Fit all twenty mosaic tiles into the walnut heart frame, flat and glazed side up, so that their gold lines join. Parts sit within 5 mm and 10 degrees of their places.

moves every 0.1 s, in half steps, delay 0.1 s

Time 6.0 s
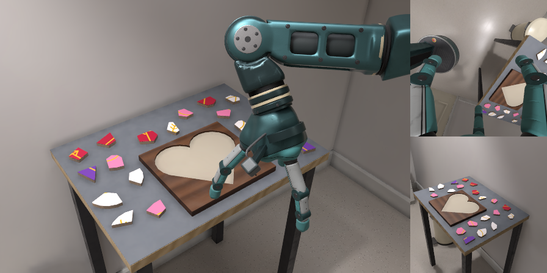C537 R528619372500600500446500584148t500416653i573542653m427542653e583551375

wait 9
R501502504500502500500
R502508523502510500500t500506500i495497500m505497500
R506516549502520500500t500512500i490494500m510494500
R514528584502532500500t500511500i490494500m510494500
R523538611504544501500t500509500i491495500m509495500
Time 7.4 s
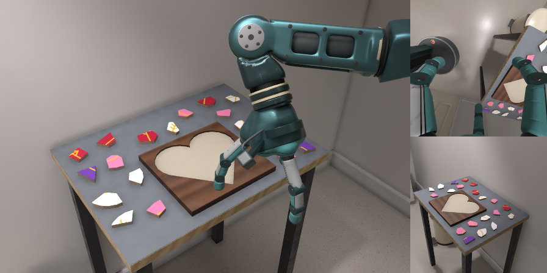C537 R529622383500600502459499591130t500426653i564537653m436537653e586556381

R534542620503550503500t500506500i491495500m509495500
R544542618503550503500t500505500i491495500m509495500
R554540613504552501500t500505500i491495500m509495500
R561538608502552500500t500507500i491495500m509495500
R571536604502554500500t500508500i490495500m509495500
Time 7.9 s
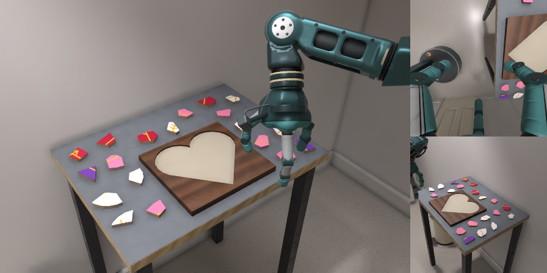C537 R542633415500600504507496600105t500436653i551529653m449529653e600573397

R580536599500554500500t500508500i490494500m510494500
R590534593500556502500t500508500i491495500m509495500
R596532584500556502500t500508500i496498500m504498500
R603530574498558501500t500508500i497498500m503498500
R604526561498556501500t500508500
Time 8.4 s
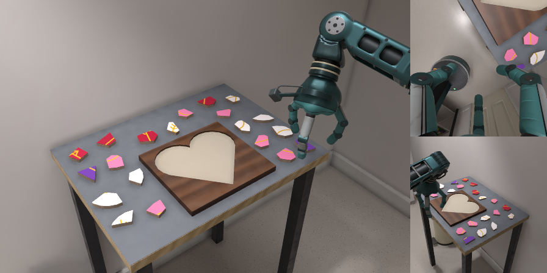C537 R568643439501600502557498582081t500448653i541524653m459524653e622589404

R586518544498546501500t500502500i493496499m507496499
R561512528498532501500t500512498i482490496m518490496
R530506514498516500500t500503499i498499499m502499499
Rt500501500i505503501m495503501
R498500500
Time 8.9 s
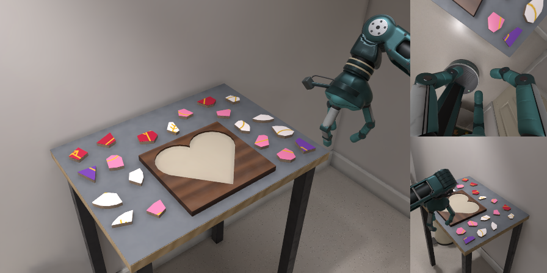C537 R582645446500600499577500564064t500457652i534519652m466519652e633595404

hold
Rm498501500
R500510500e500512498
R500526500e500528498
R500540500e500540498
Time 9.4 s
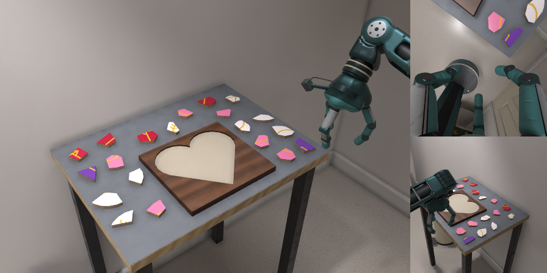C537 R582648446500600500576500565073t500455653i539522653m461522653e633598404

R500546502e500544498
R500546502e500544498
R500534500e500540500
R500516500
hold
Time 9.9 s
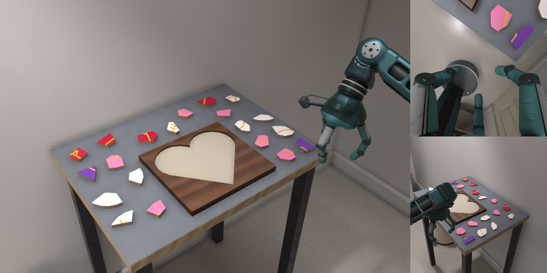C537 R582658446500600500576500565073t500455653i539522653m461522653e633609404

hold
hold
hold
B500500501
B503500506
B507500515
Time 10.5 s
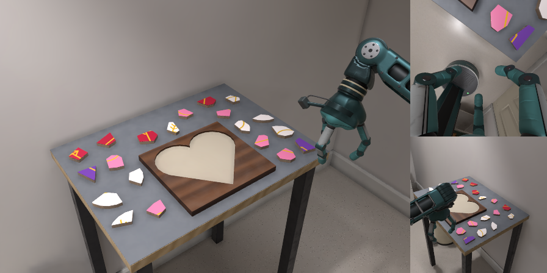C537 R581658446500600500576500565073t500455653i539522653m461522653e632608404

B511500525
R496502501 B514500534
R496502499 B518501542
B522501550
B525501556
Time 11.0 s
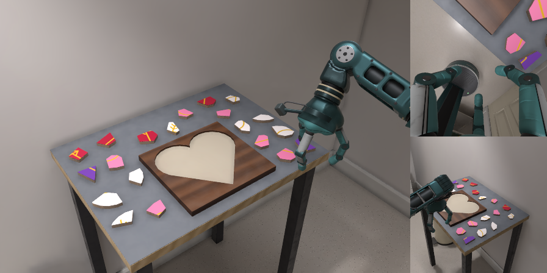C537 R562658438500600500566500575073t500455653i539522653m461522653e619608404

B528502562
B530502568
B532502572
B534502575
R499500498 B535503579
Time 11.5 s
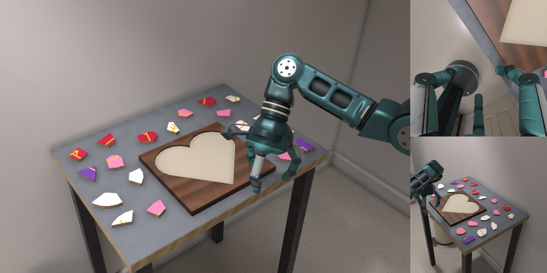C537 R530658419500600500544500590073t500455653i539522653m461522653e594608401

B535503580
B535503579
B535503577
B534503576
B533503573
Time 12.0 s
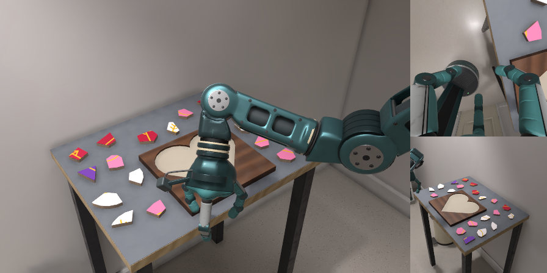C537 R501658385501600500515500599073t500455653i539522653m461522653e567608388

B531502569
B529502563
R502498500500500502500 B526502558
R502498500 B523502552
B520501544
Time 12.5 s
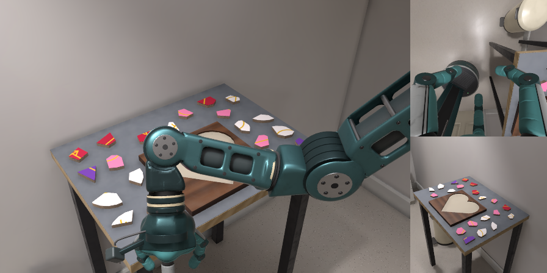C537 R486658354500600500491500600073t500455653i539522653m461522653e550609372

B516501535
B512501528
R501500502 B508501520
B504501511
R501498502 B503501501
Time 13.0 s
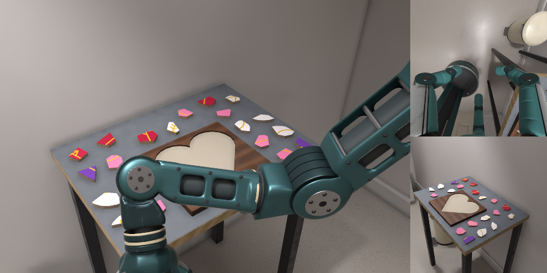C537 R482659342500600500482500598073t500455653i539522653m461522653e544608366

B509501490
B518500475
R495504503 B528500460
B537499447
R493504502 B544498436
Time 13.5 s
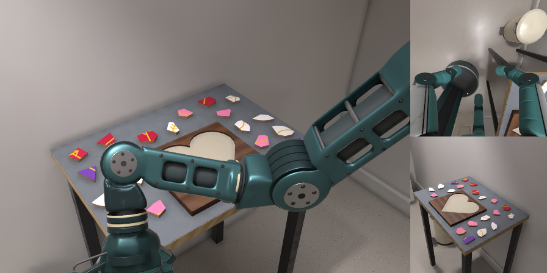C537 R469658355499600500491500600073t500455653i539522653m461522653e533609373

B549497427
R499500504 B553496423
B555496421
B555495421
B555495423
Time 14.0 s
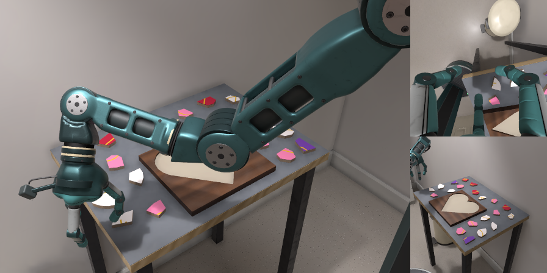C537 R440659399500600500519500598073t500455653i539522653m461522653e507608398

B552495429
B547496437
B540497446
B533497457
B524498468
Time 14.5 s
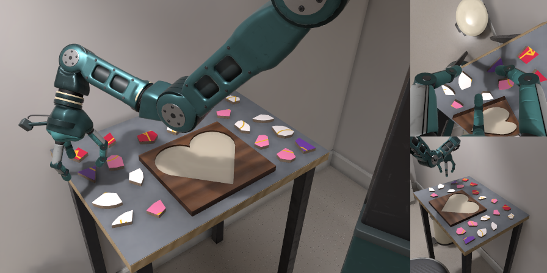C537 R427659441500600500541500591073t500455653i539522653m461522653e492608424

R503496497 B515498482
R501498494
R502498492
hold
hold
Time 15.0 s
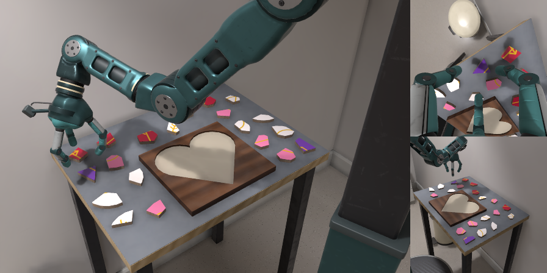C537 R426658445500600500544500590073t500455653i539522653m461522653e490608428

hold
hold
hold
hold
R502502500t500501500i499500499m501500500 B500500500
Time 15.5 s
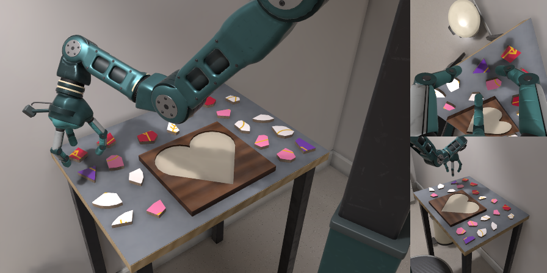C537 R426659446500600500544500590073t500455653i539522653m461522653e490609428

R505518512500502500500t500506493i494497491m505497492
R509540523500504500500t500510488i490494484m510494485
R506564518t500512485i490494486m510494485
R504576509t500511490i492496492m508495491
R501558502t500506499i496498501m504498501
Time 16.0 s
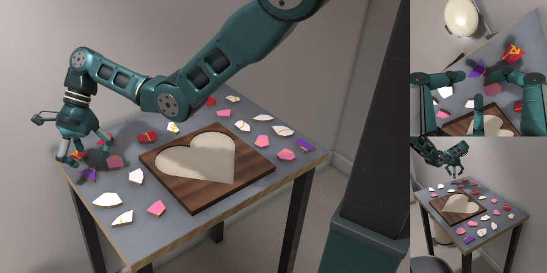C537 R427671449500600500545500589046t500469638i527516637m473516637e490608429

R500532500t500494505i500500499m500500499
R500514500t500496501i499499499m502499499
Rt500500496m500500498
Rt500505495m501499499
Rt500502497i497498498m503498498
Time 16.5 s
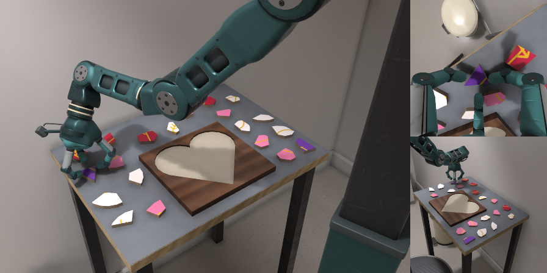C537 R427676449500600500545500589043t500469637i525514637m475515637e490608430

Rt500507497i489493494m512493494
Rt500499500i501500500m501500500
Rt500501501i503502502
hold
Rt500501500
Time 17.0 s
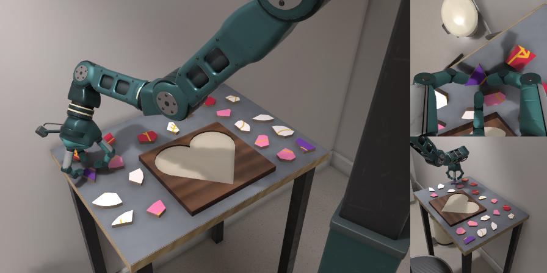C537 R427676449500600500545500589038t500471637i524514636m477513636e490608430

R498510500
R498520500500500498500
R498522500
R500520500
R500512500
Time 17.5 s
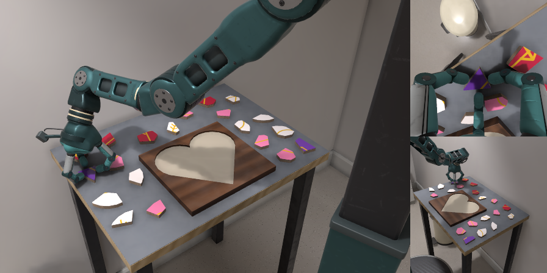C537 R427680449501600500545500589039t500472636i524514637m476514636e489607430

hold
hold
Rt500504500i497498500m502499500
Rt500509500i492496500m507496500
Rt500501500i498499499m501499500
Rt500502498i496498497m504498498
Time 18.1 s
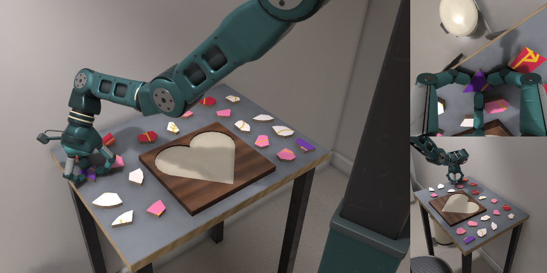C537 R427681449501600500545500589030t500477636i520512637m480512636e489606430

Rt500498500i497498500m501500500
Rt500498501m500500501
Rt500498501i500500501
Rt500502499i499499499m502499499
Rt500504498i498499497m504498497
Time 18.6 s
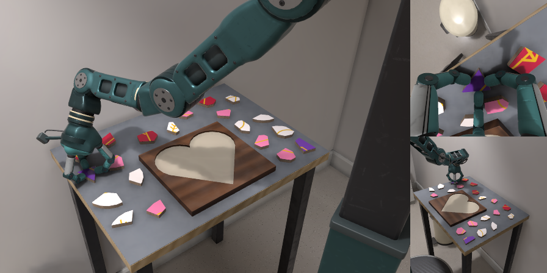C537 R427681449500600500545500589029t500475636i518510636m480512637e489606430

Ri498499498
Rt500503499i497498498m505497498
Rt500504499i496498498
Ri495497498m506497497
Rt500505498m507496496
Ri494497497
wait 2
R500478500
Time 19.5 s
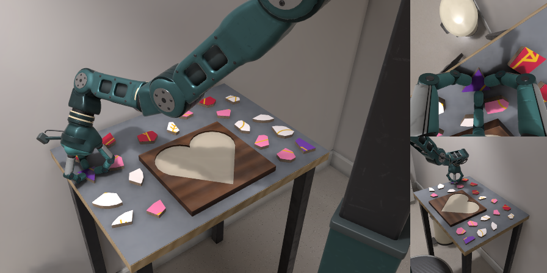C537 R427681449500600500545500589027t500477636i518510636m481511636e489606430

R500458500
R504456501i494496496m508496495
R513466499t500506497i493496496
R531472500
R549480500
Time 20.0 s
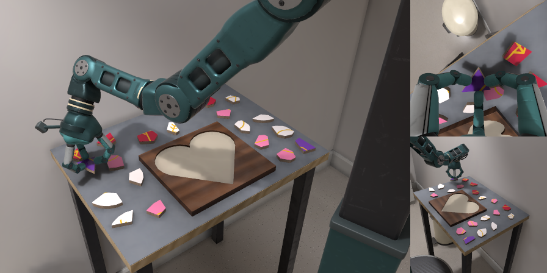C537 R430671449500600500545500589027t500477636i518510636m481511636e493611428

R548498500
R535514501
R518512501500498500500
hold
hold
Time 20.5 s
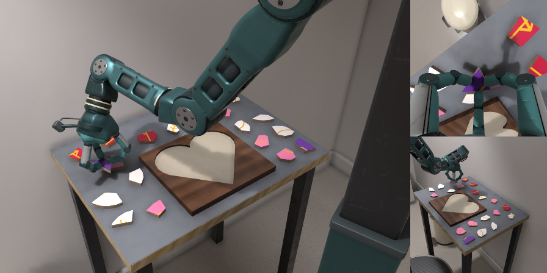C537 R438672449500600500545500589027t500477636i518510636m481511636e500615426

hold
R500502500
Re500494500
Re500486500
Re500478500
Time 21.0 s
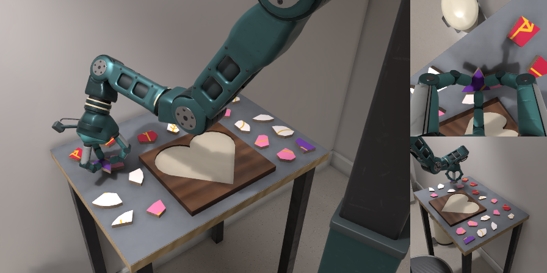C537 R438672449500600500545500590027t500477636i518510636m481511636e500613426

Re500472502
Re498466501
R500502500e497462503
Re495458503
Re495456505
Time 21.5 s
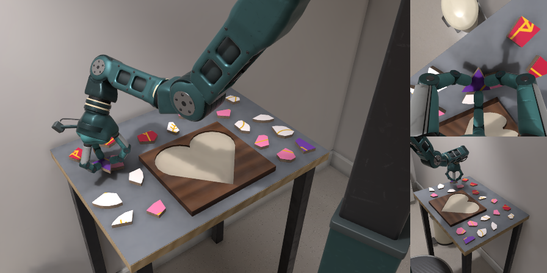C537 R438672449500600500545500590027t500477636i518510636m481511636e499604427

Re492454506
Re492454506
Re490454508
R500498500e489454510
Re487458509
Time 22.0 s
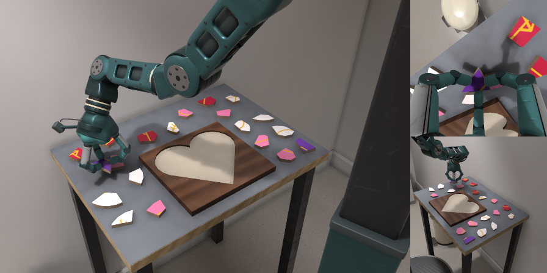C537 R438672449500600500545500589027t500477636i518510636m481511636e496591429

R500498500e489464510
Re490472508
hold
hold
hold
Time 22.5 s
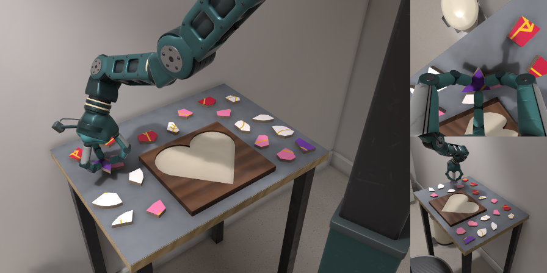C537 R438672449500600500545500589027t500477636i518510636m481511636e494585430

hold
R504490499500496502500
R515482500501488504500
R544478499506464510500
R570476499513442514500
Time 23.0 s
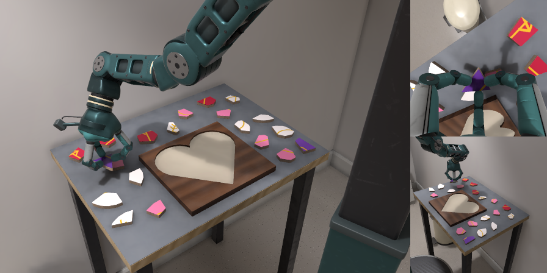C537 R442669449496600502532500595027t500477636i518510636m481511636e500590427

R585480499522432518500
R587482497530430522500
R586480495538432522500
R585480497544436521500t500506496m508496496
R590484496549434510500
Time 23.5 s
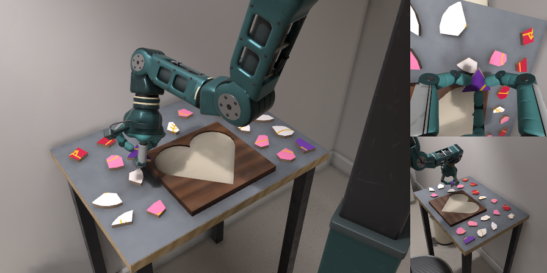C537 R465663449469593521474470592027t500477636i518510636m481511636e526601409

R596488497550432496500
R604494497547432479500
R610500499542430465500
R611504501532432454500
R613510502520434447500
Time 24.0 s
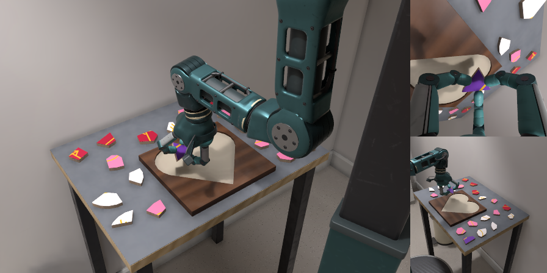C537 R493661449468588534419456539027t500477636i518510636m481511636e545601391

R602522503495440445500
R587532506474450446500
R563542506463464458500
R540546506462476470500
R521536505475486483500
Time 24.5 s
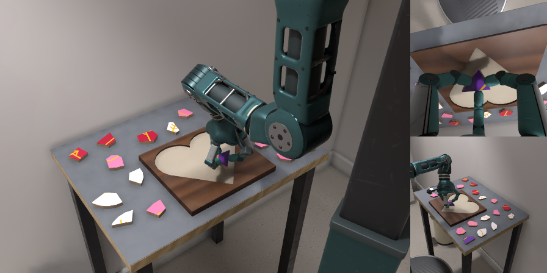C537 R515671449496600505400496503027t500477636i518510636m481511636e540602395

R510522502489494493500
R504510499497500497500
R500502498
hold
hold
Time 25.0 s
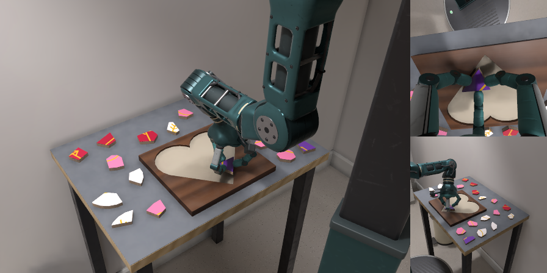C537 R516674449500600500400500501027t500477636i518510636m481511636e538602398

hold
R500502500
R500504500500498500500
R500510502
R500516502
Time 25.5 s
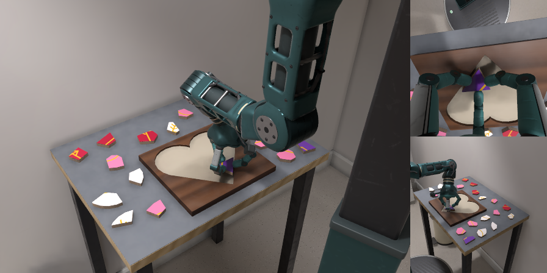C537 R516675449500600499400500500027t500477636i518510636m481511636e537602398

R502516500
R502510499t500505497i495498497m506497497
R502504500t500502499i498499499m502499499
R500502500t500499500i501500500m499500500
Rt500498500i501501500m499501500
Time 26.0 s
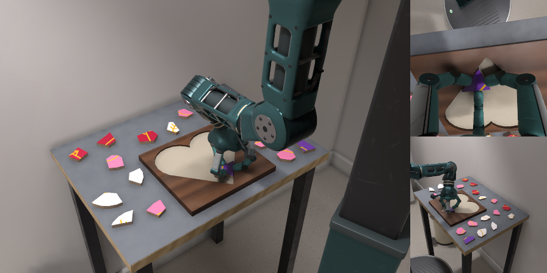C537 R517678449500600500400500500027t500477636i518510636m481511636e537602399

Rt500497500i502501500m498501500
R500500500i504502500m497502500
hold
hold
hold
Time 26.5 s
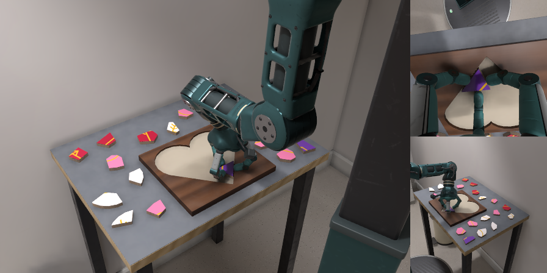C537 R516678449500600500400500500034t500474636i521512636m478513636e537602399

hold
R500490500
R501480502t500498500i503502500m498501500
R510474519500498500500t500496500i504502500m497502500
R519474538500494500500m497502500
R535484573500486500500
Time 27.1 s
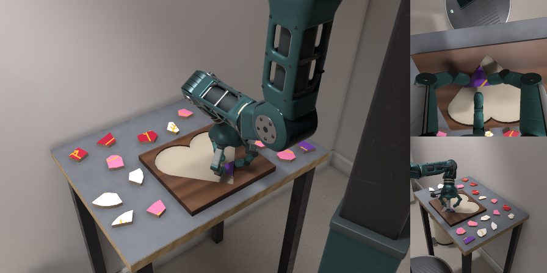C537 R518673452499600500400499499040t500472636i524514636m476514637e537602399

R548494603500476500500
R555498617500468498500
R558500620502462499500
R558500620502458499500
R558500620502454499500
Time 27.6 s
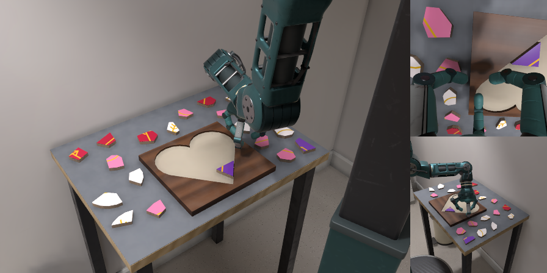C537 R532672481499600499404499472043t500470636i525515636m474515637e532601416

R556500619502452500500
R554502615502452500500
R543512591502460499500
R529520563502472499500
R514518533502484500500
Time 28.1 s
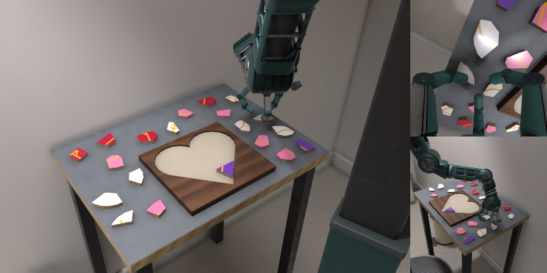C537 R546674509500600498423499436043t500470636i525515636m474515637e535594438

R503512511
R500506502
hold
hold
hold
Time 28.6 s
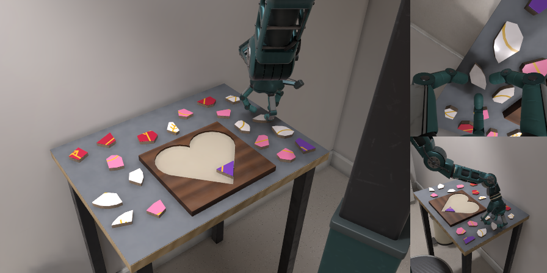C537 R547676512499600499426499433043t500470636i525515636m474515637e535593440

hold
R500510502502498499500
R499520504
R499524504
R500520502
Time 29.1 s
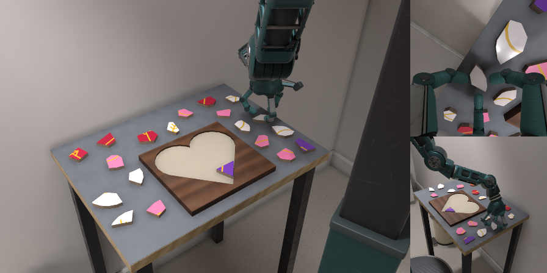C537 R547679513500600500427500432043t500470636i525515636m474515637e535591442

R500512500
hold
hold
Rt500504501i498499501m503499500
Rt500506501i493496501m507496500
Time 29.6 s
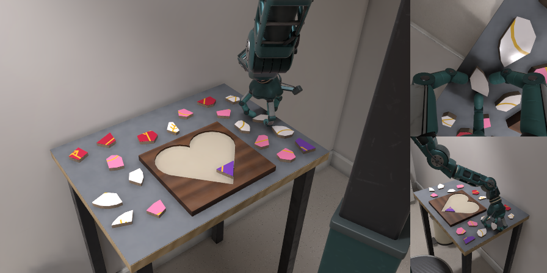C537 R547681513500600500427500432042t500470636i525515636m474515637e535591443

Rt500506500i491495500m509495500
Rt500504500i495497500m505497500
Rt500499499i498499499m501499499
Rt500501498i495497496m504498496
Rt500504496i492495494m507496494
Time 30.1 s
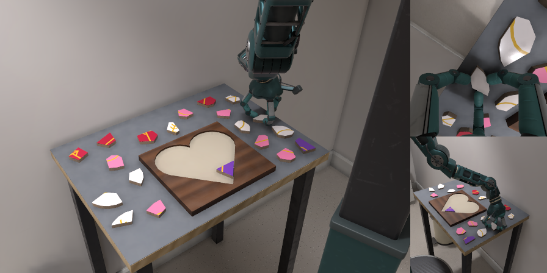C537 R547681513500600500427500432033t500475637i521512638m479512637e535591443

Rt500505497i491495494m508495494
Ri492495495
hold
hold
R500478500
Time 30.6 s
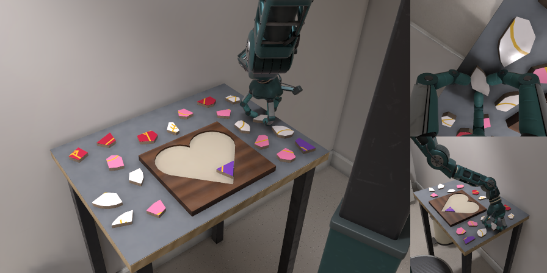C537 R547681513500600500427500432032t500475636i521512637m479512636e535591443

R498456500500502500500
R493456494498510501500t500503499i493495496m506496497
R484466490498524501500t500503498i492495495m507496496
R469478482500548500500i491494495
R456488477500570500500
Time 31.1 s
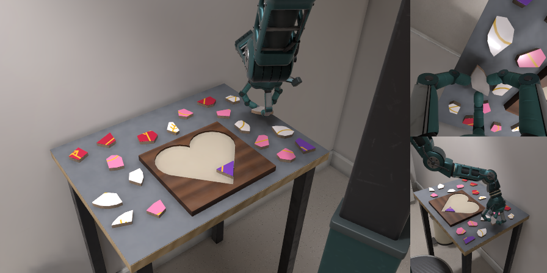C537 R543672510499600500414499448032t500476636i521512637m480512636e533593439

R451494473498580500500
R450498471498584500500
R448500470498584500500
R448500468498584500500
R448498468498582500500
